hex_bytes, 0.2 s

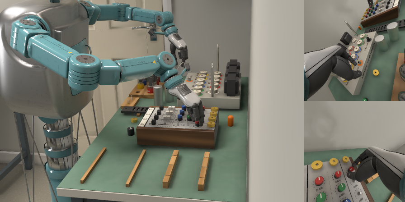R 121 552 1237, 23 97 12, 46 0 -89, 12, tips 15 28 124, 15 65 126, 7 43 71. L 97 511 1809, 0 100 0, -67 0 74, 12, tips 15 -28 124, 15 -66 125, 7 -44 74. Base. Camera 643, -2 36 93, 100 6 0

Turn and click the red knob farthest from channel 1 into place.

8177F77D1800800800DFA8008008008008008008017FE811800800800800800800DFE800800800800800800800800800800800800
